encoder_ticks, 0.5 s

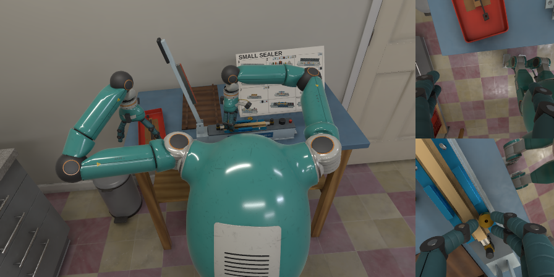R joints 131 33 -66 105 108 -98 -59, 359 66 97, -1 0 -100, -96 29 1, 17, tips 0 -18 145, 12 16 147, -12 17 147. L joints 126 147 -54 136 -45 115 -60, 184 404 174, 0 0 -100, 0 -100 0, 126, tips 0 75 145, 12 -74 147, -12 -74 147. Torso joints 352. Base. Camera -548 11 826, 74 13 -66, 11 -99 -8
3542,2422,1301,3248,3275,938,1379,17,0,-18,145,12,16,147,-12,17,147,3487,3716,1434,3599,1540,3360,1362,126,0,75,145,12,-74,147,-12,-74,147,352,0,0,2048

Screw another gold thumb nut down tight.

3512,2406,1336,3247,3251,907,618,17,0,-18,145,12,16,147,-12,16,147,3486,3716,1433,3599,1540,3360,1362,126,0,75,145,12,-74,147,-12,-74,147,352,0,0,2048
